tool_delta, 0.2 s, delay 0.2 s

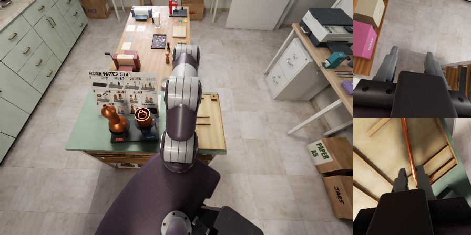R 36 814 398, 0 95 -31, -44 -28 -85, 21. L -563 634 -157, -70 71 0, -1 -1 100, 52. Base. Head -55 60. Camera 878, 0 86 50, 100 0 0

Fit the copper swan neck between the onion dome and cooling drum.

R501499533501500500500 L500500500500500500500 B500500500
